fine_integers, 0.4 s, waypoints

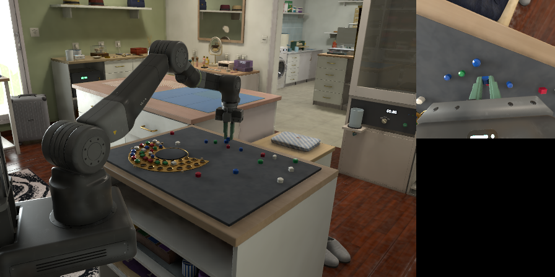R 679 398 54, 0 0 -100, 74 -67 0, 14. Base. Camera 40 -846 533, 38 86 -33, 92 -39 2
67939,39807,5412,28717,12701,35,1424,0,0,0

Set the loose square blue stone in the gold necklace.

54301,33286,7063,29956,9487,29,25,9,-8,0
